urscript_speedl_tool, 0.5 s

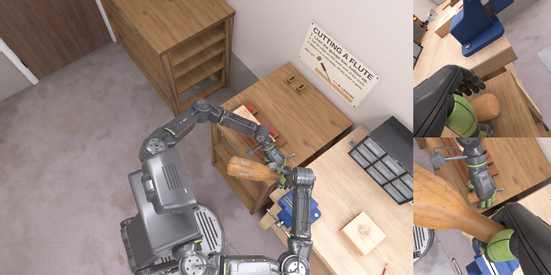R 272 1208 336, -27 91 -32, 32 40 86, 0, tips 14 47 121, 21 45 123, 5 43 121, -13 47 122, -27 47 108. L 287 1404 474, 2 100 -9, -70 8 71, 61, tips 7 -8 123, 21 -83 125, 5 -84 126, -12 -87 122, -27 -84 109. Base. Camera 2278, -2 91 42, 100 2 0

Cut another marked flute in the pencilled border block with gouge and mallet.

speedl(in_tool([0.000, 0.000, 0.000, 0.00, 0.00, 0.00]), a=5) # right
rq_move(255) # right
set_thumb([0.000, 0.000, 0.000]) # right
set_index([0.000, 0.000, 0.000]) # right
set_middle([0.000, 0.000, 0.000]) # right
set_ring([0.000, 0.000, 0.000]) # right
set_little([0.000, 0.000, 0.000]) # right
speedl(in_tool([-0.014, 0.003, -0.001, -0.08, -0.10, 0.37]), a=5) # left
rq_move(95) # left
set_thumb([0.005, -0.002, 0.000]) # left
set_index([0.000, 0.000, 0.000]) # left
set_middle([-0.002, 0.001, 0.000]) # left
set_ring([0.000, 0.000, 0.000]) # left
set_little([-0.001, -0.004, 0.001]) # left
set_base([0.000, 0.000, 0.000])
